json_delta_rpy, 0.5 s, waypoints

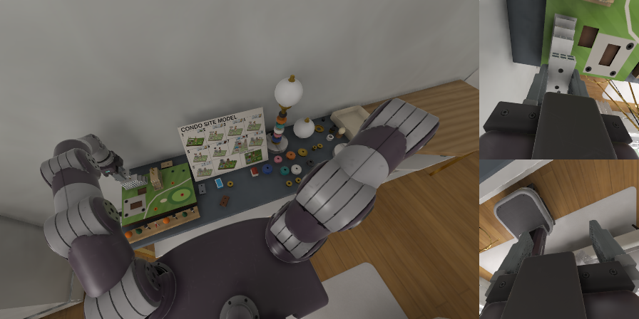R 139 -389 139, 1 -1 -100, -26 -97 1, 94. L 580 350 130, 0 1 -100, -100 0 0, 35. Base. Camera 9 -24 874, 52 -19 -83, -34 -94 0

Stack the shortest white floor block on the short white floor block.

{"right": {"position": {"x": 0.3, "y": 0.2, "z": 0.0}, "rotation": {"roll": 0.1, "pitch": 0.0, "yaw": 0.0}}, "left": {"position": {"x": 1.1, "y": -0.3, "z": -13.2}, "rotation": {"roll": -0.3, "pitch": 0.1, "yaw": -0.4}, "grip": 0.27}}
